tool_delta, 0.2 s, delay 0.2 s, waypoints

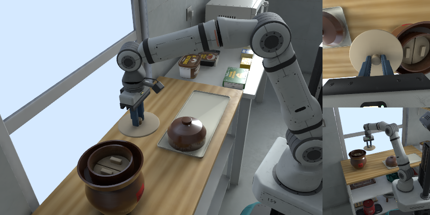R -101 565 768, 0 100 0, -42 1 -91, 24. Base. Camera 819, -3 56 83, 100 5 0

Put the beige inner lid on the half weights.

R490554499500500499476 B500500500
